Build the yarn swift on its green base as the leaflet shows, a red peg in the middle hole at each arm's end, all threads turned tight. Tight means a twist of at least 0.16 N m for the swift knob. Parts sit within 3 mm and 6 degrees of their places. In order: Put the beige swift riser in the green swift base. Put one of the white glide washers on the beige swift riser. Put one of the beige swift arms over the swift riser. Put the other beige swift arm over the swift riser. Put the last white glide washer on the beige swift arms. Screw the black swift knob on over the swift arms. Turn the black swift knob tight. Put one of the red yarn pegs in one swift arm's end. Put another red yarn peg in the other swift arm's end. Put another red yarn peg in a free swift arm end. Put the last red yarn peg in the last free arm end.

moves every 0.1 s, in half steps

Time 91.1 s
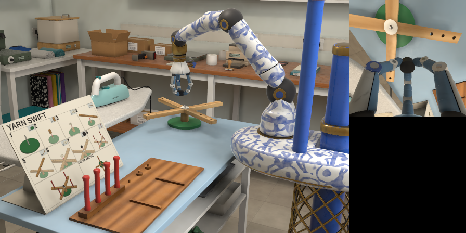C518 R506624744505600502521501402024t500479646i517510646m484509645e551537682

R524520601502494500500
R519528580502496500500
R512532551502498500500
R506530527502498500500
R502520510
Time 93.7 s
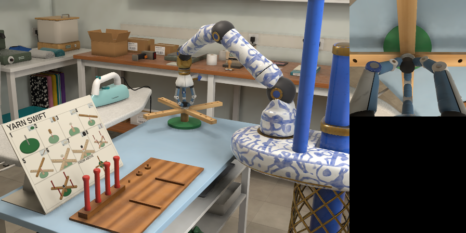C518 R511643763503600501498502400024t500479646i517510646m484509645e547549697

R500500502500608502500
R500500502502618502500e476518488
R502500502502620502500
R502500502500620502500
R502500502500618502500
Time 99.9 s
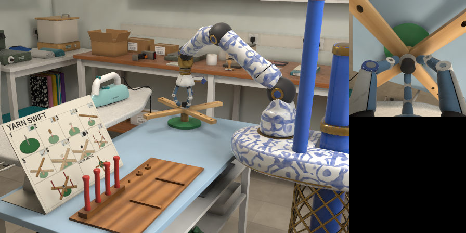C518 R511644763500600500452500412042t500472647i525514647m475514646e545551696

R500498500498382500500
R502500498498388500500
R500500498500428500500
R500500500
hold
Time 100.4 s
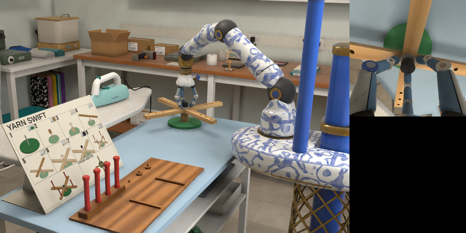C518 R511643763500600500525500403042t500472647i525514647m475514646e550548699

hold
R500500500500500500500t500505500i495497500m504498501
hold
Rt500505500i495497500m504498500
Rt500505500i495497500m505497500
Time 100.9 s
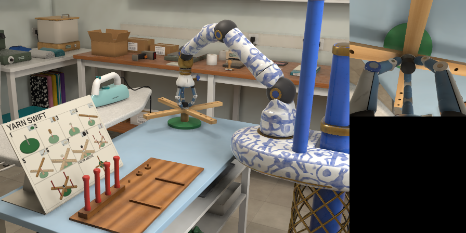C518 R511644763500600500525500403032t500477647i521512647m479512647e550549699

Rt500505500i495497500m505497500
Rt500505500i499499499m505497500
Rt500502499i497498498m502499499
Rt500510496i486492493m512493494
Rt500517491i477487487m520488487
Rt500517491i477486487m521488487
R500498500500514500500
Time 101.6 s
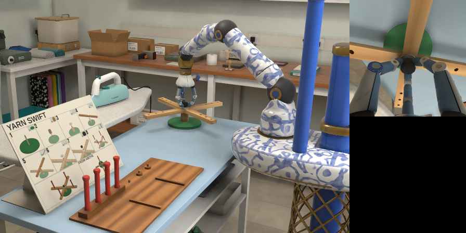C518 R511644763500600500525500403025t500481646i518511647m483510646e550549699

R500498500500540500500m520488489
R500498500500572500500
R502498500500598500500m519487489
R502498500502612502500t500519491i475486486m521486487e477508479
R502496500502618502500t500521489i473485483m524484484
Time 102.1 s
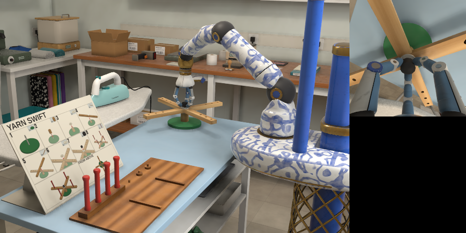C518 R511644763500600500458500409025t500480646i518510647m483511646e546550697

R500496500502620500500t500523487i471483480m527483481
R500498500500618500500
R500496500500618502500i472483481e475514482
R502496500502618502500m526483482
R500496500502618502500
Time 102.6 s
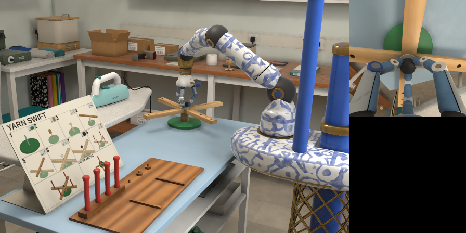C518 R511644763500600500400500494024t500480646i518510646m483511646e540554692

R500496500500618502500
R500496500500618502500e479520485
R500496500502618500500
R500496500502620500500
R500496500502618502500e480520487
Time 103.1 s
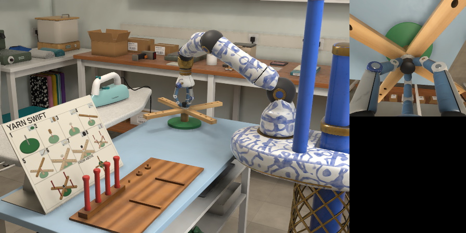C518 R512645763500600500447500585024t500480646i518510646m483510646e535558688

R500496500500618502500
R500496500500618502500
R500496500502618502500e482522487
R500496500502618502500
R500496500502618502500
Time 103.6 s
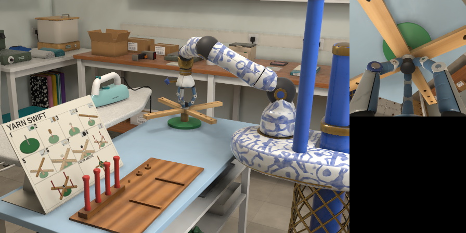C518 R512645763500600500550500587024t500481646i517511646m483510646e530564685

R500496502500618502500i472482481m526482481e487522492
R500496500500620502500
R500496500502620502500
R500496500502618502500e487524492
R500496500500618502500
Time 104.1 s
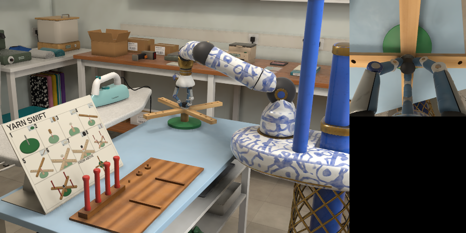C518 R512645763500600500600500497024t500480646i517511646m483510646e527570683

R500496500500592502500
R500496500500548500500
hold
Rt500521489i475483483m523483484
Rt500522488i474482482m525482482
Rt500512495i486490493m513490493
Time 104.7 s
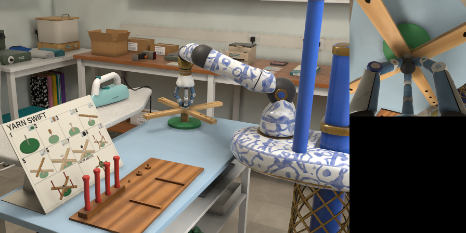C518 R512645763500600500590500457024t500480646i518510647m483510646e526572683

Rt500501500i499500500m501500500
Rt500499500i501500500m499500500
Rt500499500i501501500m499501500
Rt500498499i501500499m499500499
Rt500498499i502501499m498501499
Rt500493499i506503499m495503499
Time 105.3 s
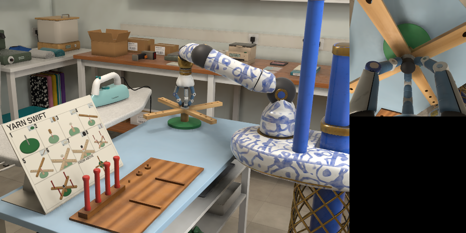C518 R512645763500600500590500457031t500477646i520512647m480512646e526572683

Rt500494500i505502500m495503500
hold
Rt500499501i501500500m498501501
R500500500500488500500
R500500500500466500500e500498500
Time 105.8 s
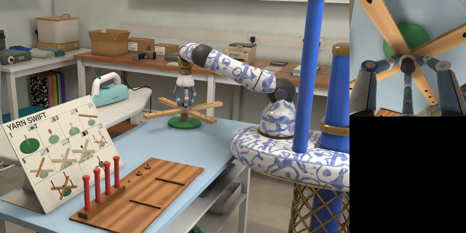C518 R512645763500600500591500460041t500472647i525514647m475515647e526571683

R502498502500436500500
R502500500500406498500
R500500500500388498500e509482505
R500498500500382498500
R500498500500380498500
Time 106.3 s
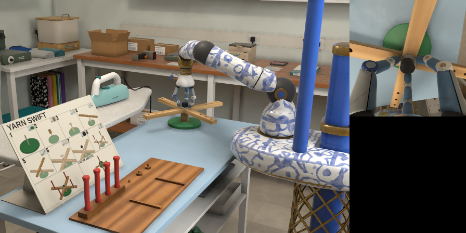C518 R512645763500600500592500540041t500472647i525514647m475515647e528568684

R500498500500380498500e513478508
R500500500500380498500
R500500500500380498500
R500498500498382498500e516480512
R500498500498382498500
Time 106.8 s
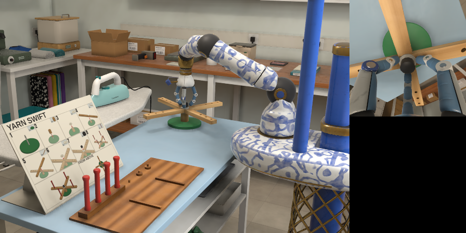C518 R512644763500600500507500600041t500472647i525514647m475515647e532561686

R500500500500382498500
R500500500500380498500e516482512
R500500500500380498500
R500500500500382498500
R502498502500382498500
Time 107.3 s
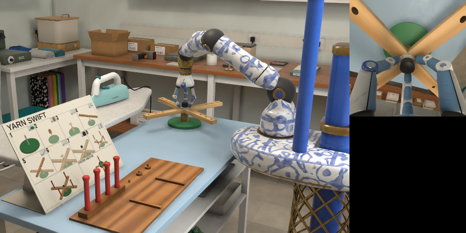C518 R511644763500600500415500553041t500472647i525514647m475515647e537556690

R500498500498382498500e519486515
R500500500498380498500
R500500498500380498500
R500500500500382498500
R500500500500382498500e519488515
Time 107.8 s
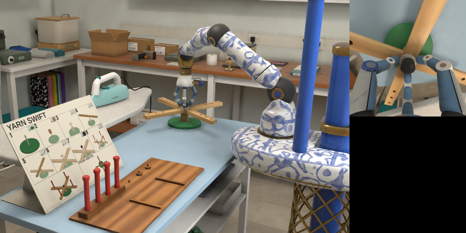C518 R511644763500600500414500450041t500472647i525514647m475515647e543552694

R500500500498380498500
R500498500498380500500
R500498500498382500500e521490515
R500500498500382500500
R498500498500406500500
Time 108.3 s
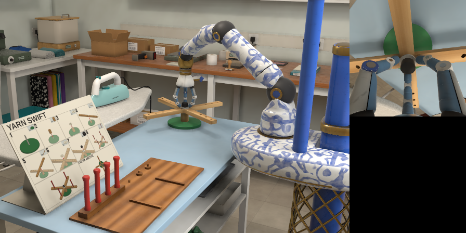C518 R511644763500600500504500400041t500472647i525514647m475515647e548549698

R500498502500454500500
R500500500500488500500
hold
hold
Rt500505500i496498500m505497500
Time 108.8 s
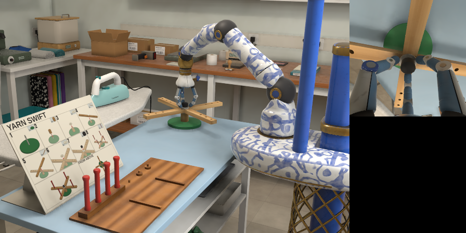C518 R511644763500600500525500403041t500472647i525514647m475515647e550549699

hold
Rt500505500i496498500m505497500
Rt500505500i496498500m505497500
Rt500505500i496498500m505497500
Rt500505500i496497500m505497500
Rt500505498i494497498m507496497
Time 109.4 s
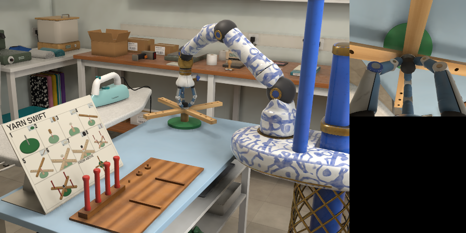C518 R511644763500600500525500403028t500479648i520511647m481511648e550549699

Rt500513493i483490491m517490490
Rt500521488i474485483m527484481
Rt500523487i472483480m529483479
R502498500500514500500i473484481m528483480
R502498500500540500500m527483481
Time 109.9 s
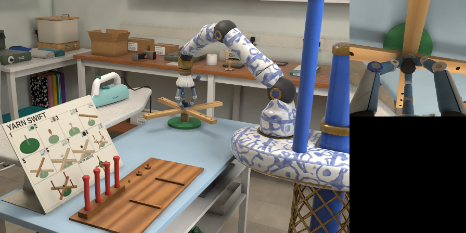C518 R511644763500600500518500402024t500481646i518511646m484511646e549549699

R502498502500572500500t500517492i479488488m520486487
R502496500500598500500i480488488e479508483
R502496500502612500500t500519490i477486486m523484485
R500498500502618500500t500521489i475484484m526483482
R502496500502618502500t500522487i474484482m527482480
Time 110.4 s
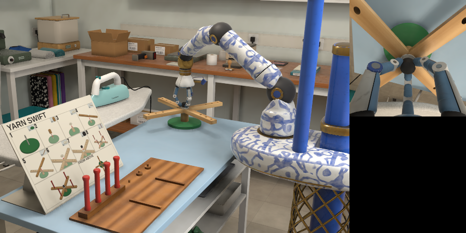C518 R511644763500600500432500427024t500480646i517511646m483511646e545551696

R502496500500618502500t500522488m527482481e476514479
R502496500500620502500
R500496500500620500500
R500496500502618500500
R500496500502618502500e479516481
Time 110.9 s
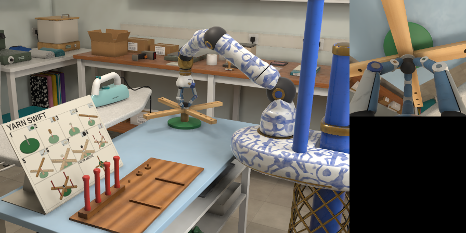C518 R512645763500600500403500526024t500481646i517511646m483511646e539555691

R500496500502618502500
R500496500500618502500
R500496500500618502500e479520485
R500496500502618502500
R500496500502618502500
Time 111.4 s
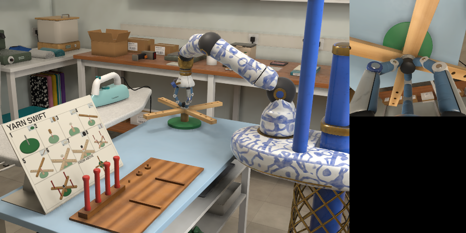C518 R512645763500600500477500597024t500480646i517511646m483510646e533560687

R500496500500618502500
R500496500500618502500e484524488
R500496500502618502500
R500496500502618502500i475483483
R500496500502618502500e484522490
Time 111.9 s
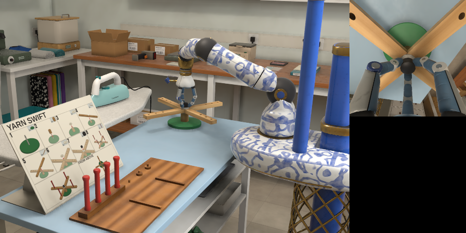C518 R512645763500600499575500566024t500480646i517511646m483510646e530565685

R498496502502618502500
R498496502502618502500
R500496502500618502500e489522494
R500496502500618502500
R500496502502594502500
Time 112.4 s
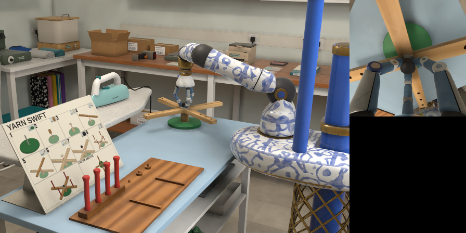C518 R512645763500600499595500468024t500480646i517511646m483511646e526571683

R500496502502548500500
hold
Rm526481481
hold
Rt500512495i486490493m514490492
Rt500501500i499500500m501500500
Rt500499500i501500500m499501500
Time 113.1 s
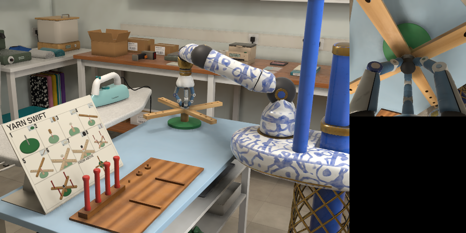C518 R512645763500600500590500457026t500480646i518511646m482511647e526572683

Rt500498500i501500500
R502498502500500500500t500498499i501500499m499500499
Rt500498499i502501499m499500499
Rt500494500i506503500m495503499
Ri505502500m494503499
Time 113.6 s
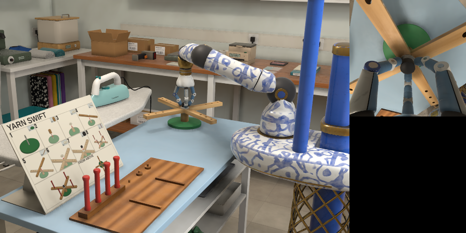C518 R512645763500600500590500457033t500476646i521513646m479513647e526572683

Rm495502500
Rm498500500
R500500500500488500500
R500500500500466500500e500500500
R500498500500436500500
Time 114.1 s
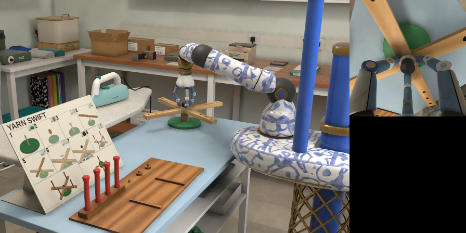C518 R512645763500600500594500467041t500472646i524514646m475514646e526572683

R500498498500406498500
R502498500500388498500e511478504
R500500500500382498500
R500500500500380498500
R500498500500380498500e511480508
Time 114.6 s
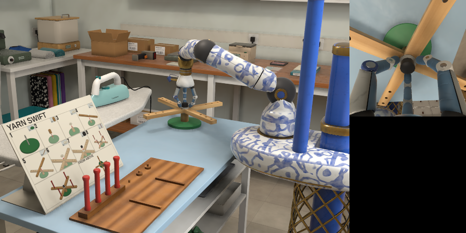C518 R512645763500600500581500559041t500472646i524514646m475514646e529566684

R500498500498380498500
R500500500498382498500
R500500500500382498500e516478510
R500500500500382498500
R500500500500380498500
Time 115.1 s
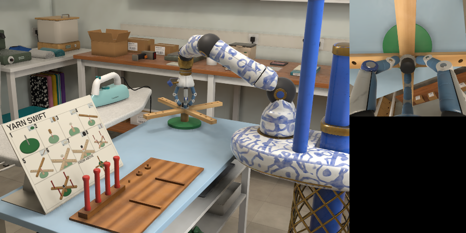C518 R512645763500600500486500599041t500472646i524514646m475514646e533561687

R500498500500380498500e516482512
R502498500500382498500
R500500500498382498500
R500500502498382498500
R500500500500380498500e516484514
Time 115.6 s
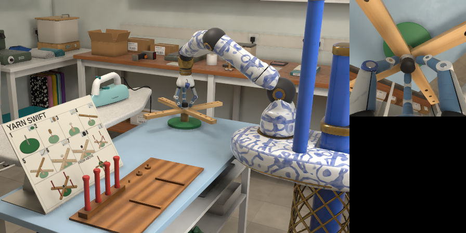C518 R512645763500600500406500534041t500472646i524514646m475514646e538555691

R500498498500380498500
R500498500500382498500
R500500500498382498500e521486517
R500500500498380498500
R500500500498380500500
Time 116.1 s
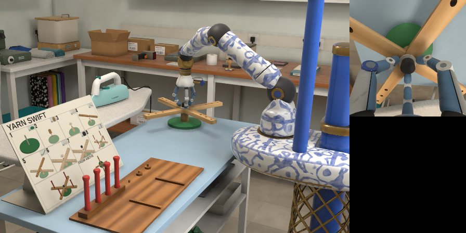C518 R511644763501600500426500432041t500472646i524514646m475514646e543552695

R500500500500382500500e521488515
R500498500500382500500
R500500498500380498500
R500500500498406500500
R500500500498454500500
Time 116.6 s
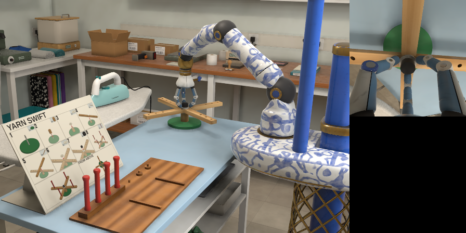C518 R511644763500600500519500402041t500472646i524514646m475514646e549549699

R500498500500488500500
hold
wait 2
Rt500502500i499499500m502499500
Rt500504500i497498500m504498500
Rt500504500
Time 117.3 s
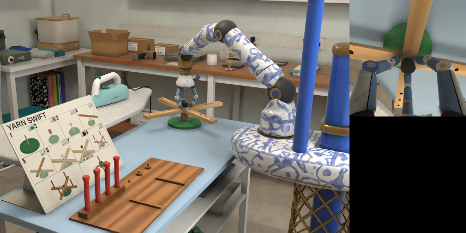C518 R511644763500600500525500403038t500474646i524514646m476514646e550549700

Rt500504500i497498500m504498500
Rt500504500i497498500m504498500
Rt500504500i497498500
Rt500504500i497498500m504498500
Rt500499500i496498500m499500500
Rt500508497i490495496m510494496
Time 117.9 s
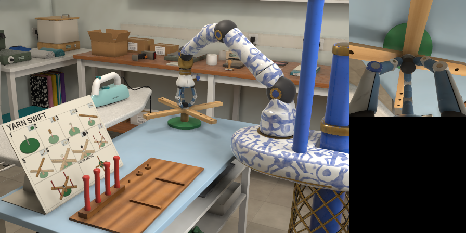C518 R511644763500600500524500403028t500478647i519511647m481511646e550549700

Rt500517492i480489489m520488488
R500500500500504500500t500521490i477487485m525486485
R500500500500526500500t500516492i481489489m520489489
R502500500500554500500
R502498500502586500500i480489489
R502498500502608500500t500517491i479488487m521488487
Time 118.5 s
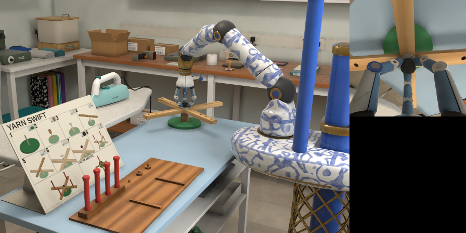C518 R511644763500600500488500401025t500481646i518510646m482510646e548549698

R502498500500616502500t500519490i476487485m524487485e477510479
R502498500500618502500t500521489i474485483m526485483
R502498500500618500500i473485482
R500498498502618500500
R500498498502618500500
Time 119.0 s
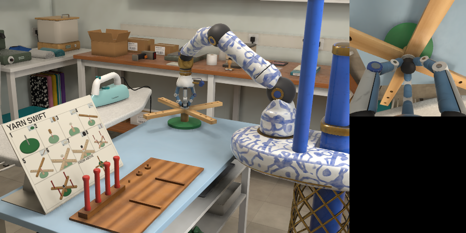C518 R511645763500600500407500462024t500481646i518510646m483510646e542552694

R500498498500620502500e477516481
R500498500500620502500
R500498500502618502500
R500498500502618502500
R500496500502618502500e477520483
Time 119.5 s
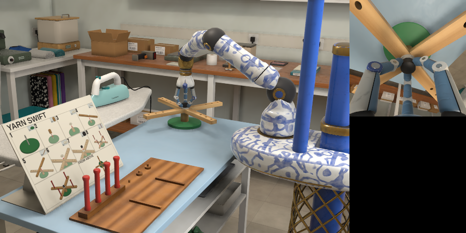C518 R512645763500600500423500564024t500481646i518510646m483510645e537556690

R500496500500618502500
R498498500500618502500
R498496500502618502500e482522487
R498496500502618502500
R500496502502618502500
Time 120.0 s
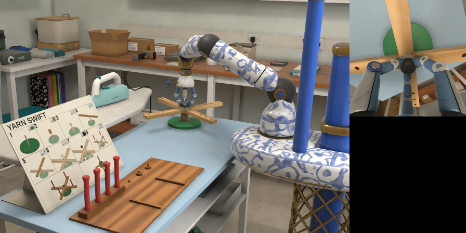C518 R512645763500600500519500598024t500481646i518510646m482509646e532562686

R500496502500620502500e482524491
R500496502502620502500
R500496502502618502500
R500496502502618502500e489520492
R500496502502618502500
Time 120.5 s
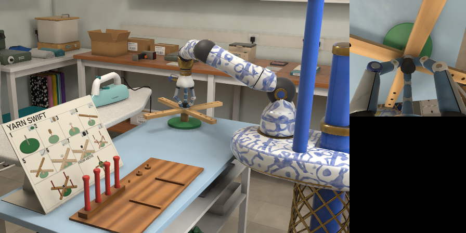C518 R512645763500600499596500529024t500481646i518510646m482509646e528568684

R500496502502618502500m527487483e488522490
R500496502500610502500
R502496502500572502500
hold
R502496502
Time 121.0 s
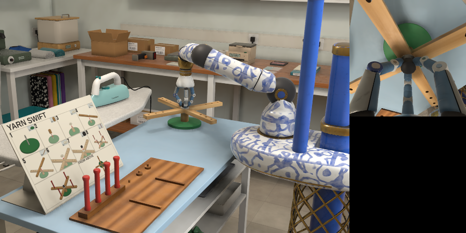C518 R512646763499600500590500457024t500481646i518510646m483510646e526571683

hold
Rt500516492i479488487m520489488
Rt500505498i492496497m507496497
Rt500499500i501500500m499500500
Rt500499500i501500500m499500500
Rt500498500i501501500m499501500
Rt500498499i501501499m499501499
Rt500495500i504503500m496502500
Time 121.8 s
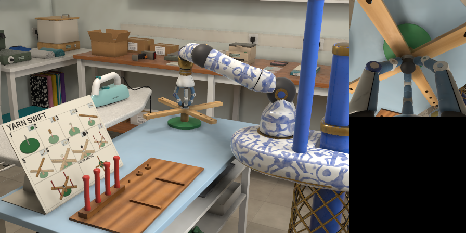C518 R512645763499600500590500457030t500478646i520511646m480512646e526571683

Rt500494500m495503500
hold
Rm498501500
R500500500500496498500
R500500500500478498500
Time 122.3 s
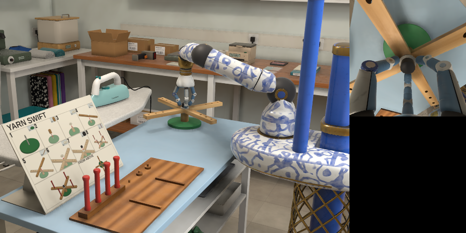C518 R512645763500600500591500458041t500472646i524514646m475514646e526571683

R500500500500454500500e502496500
R502500500500424500500
R502500500500400498500
R500498500500390498500e509482507
R500498500500390498500
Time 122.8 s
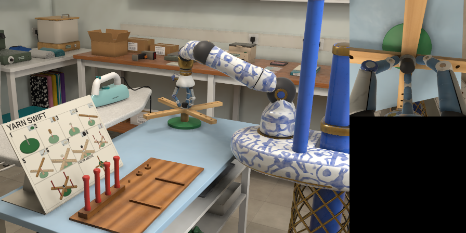C518 R512645763500600500596500527041t500472646i524514646m475514646e528568684

R500500500500388498500
R500498500500388498500
R500498500500388498500e511482508
R500500500498388498500
R500500500498390498500
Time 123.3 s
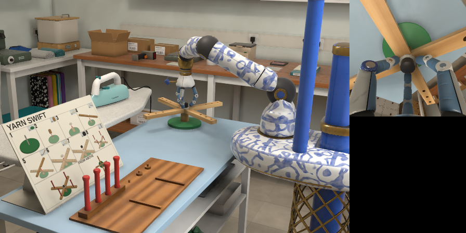C518 R512645763500600500527500596041t500472646i524514646m475514646e531563686

R500498502500390498500
R500498500500388498500e514482510
R500500500498388498500
R500500500498388498500
R500500500500390500500e516484512
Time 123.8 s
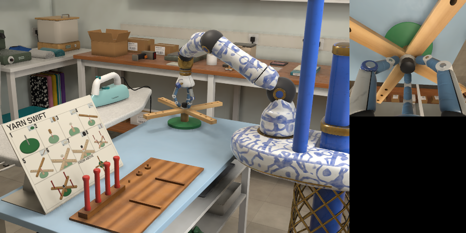C518 R512645763500600500433500574041t500472646i524514646m475514646e536557689

R500498500500390500500
R500500498500390498500
R500500500500388498500
R500500500498388498500e519488515
R500498500498388498500
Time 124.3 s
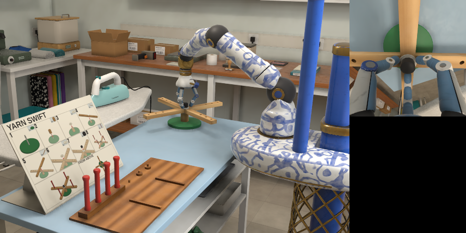C518 R511645763500600500402500482041t500472646i524514646m475514646e541553693

R500500500500396498500
R500498500500434500500
hold
R500500500500496500500
hold
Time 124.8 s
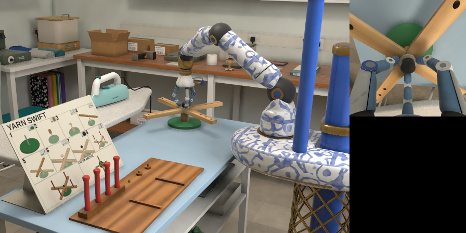C518 R511644763500600500422500437041t500472646i524514646m475514646e544551695

hold
Rt500502500i498499500m502499500
Rt500504500i496498500m503498500
Rm503498500
Rt500504500i496498500m503498500
Rt500504500i496498500m503498500
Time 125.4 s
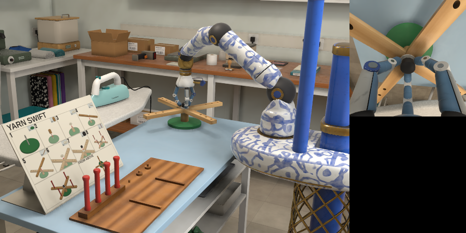C518 R511645763500600500422500437032t500476646i520512647m479512646e544551695

Rt500504500i496498500m503498500
Rt500504500i501500500m504498500
Rt500499500
Rm501499500
Rt500509496i487492494m509494495
Rt500517493i478488489m518489490
